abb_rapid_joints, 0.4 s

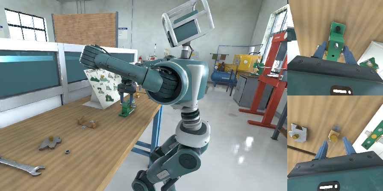R joints 110 57 -117 101 -81 78 -93, 463 -303 78, 1 0 -100, 72 69 0, 49. L joints 108 23 -108 117 100 -71 6, 352 37 82, 1 -4 -100, 99 11 1, 55. Torso joints 355. Base. Camera -109 756 412, 41 -86 -31, -89 -44 6
T_ROB_R: MoveAbsJ [109.8,57.1,-116.7,101.0,-81.4,78.2,-93.4], vmax, fine, tool0;
T_ROB_R: g_MoveTo 49.0;
T_ROB_L: MoveAbsJ [108.0,23.0,-108.3,117.2,99.5,-70.8,6.4], vmax, fine, tool0;
T_ROB_L: g_MoveTo 54.9;
Set_torso [354.8];
Set_base [0.0,0.0,0.0];

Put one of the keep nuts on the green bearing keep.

T_ROB_R: MoveAbsJ [109.9,57.1,-116.7,101.1,-81.4,78.2,-93.3], vmax, fine, tool0;
T_ROB_L: MoveAbsJ [109.5,23.7,-106.4,117.3,101.9,-72.6,5.7], vmax, fine, tool0;
